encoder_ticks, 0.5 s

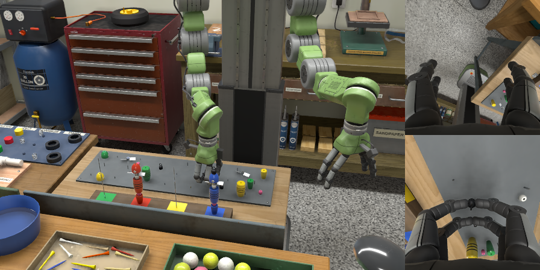R joints -20 1 18 84 133 130 -15, 457 -58 24, 0 0 -100, -98 20 0, 7, tips 18 -13 130, 18 11 130, -18 6 130, -18 -6 130. L joints 20 5 63 40 127 138 -130, 538 366 162, 0 0 -100, 53 -85 -1, 126, tips 18 74 147, 18 -74 147, -18 -74 147, -18 74 147. Torso joints 825. Base. Camera 1589 222 871, -84 -22 -50, -24 97 -2
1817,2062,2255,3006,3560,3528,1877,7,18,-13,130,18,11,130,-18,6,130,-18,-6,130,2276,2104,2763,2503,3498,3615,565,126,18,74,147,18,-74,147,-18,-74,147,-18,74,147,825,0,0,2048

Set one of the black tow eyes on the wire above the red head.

1930,1938,2616,2909,3321,3837,1096,0,18,-7,128,18,2,126,-18,-2,126,-18,1,126,2276,2105,2762,2503,3498,3614,566,126,18,74,147,18,-74,147,-18,-74,147,-18,74,147,825,0,0,2048
